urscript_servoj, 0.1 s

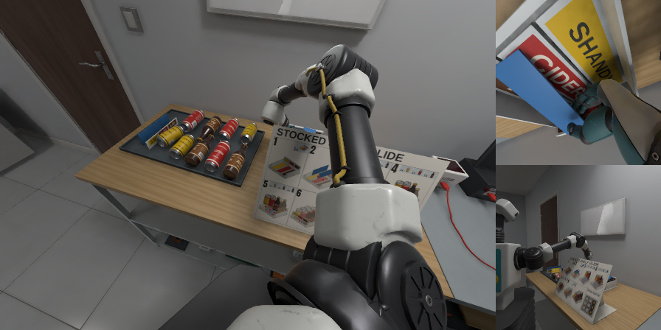R joints -52 133 63 -87 58 147, 396 -668 64, -51 -84 -17, 44 -8 -89, 24, tips 15 27 124, 24 67 125, 6 66 125, -10 40 66, -21 39 60. Torso joints 278. Base. Head -40 43. Camera 99 -59 516, 50 -47 -73, -64 -77 6
servoj([-0.9161, 2.3261, 1.1075, -1.5260, 1.0068, 2.5580])
rq_move(190)
set_thumb([0.015, 0.027, 0.124])
set_index([0.024, 0.067, 0.125])
set_middle([0.006, 0.066, 0.125])
set_ring([-0.010, 0.040, 0.066])
set_little([-0.021, 0.039, 0.060])
set_torso([0.278])
set_base([0.000, 0.000, 0.0000])
set_head([-0.6982, 0.7491])

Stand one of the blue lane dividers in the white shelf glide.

servoj([-0.9400, 2.3390, 1.0916, -1.5204, 1.0206, 2.5594])
set_index([0.024, 0.066, 0.126])
set_middle([0.006, 0.066, 0.126])
set_base([0.000, 0.000, 0.0004])
set_head([-0.6958, 0.7493])
